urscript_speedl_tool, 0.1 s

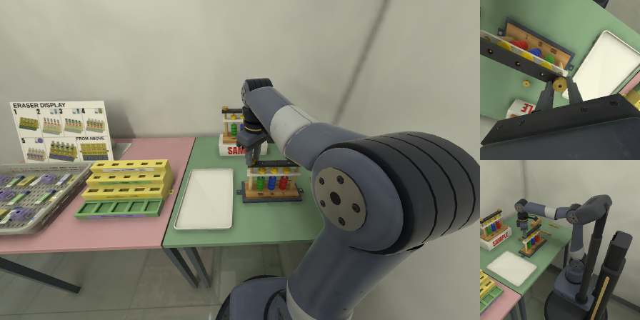R 44 361 424, 0 100 0, -70 -1 -71, 27. Base. Camera 539, 0 65 76, 100 0 0

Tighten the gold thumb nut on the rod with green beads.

speedl(in_tool([-0.001, 0.000, 0.006, 0.00, 0.00, 0.00]), a=5)
rq_move(163)
set_base([0.000, 0.000, 0.00])
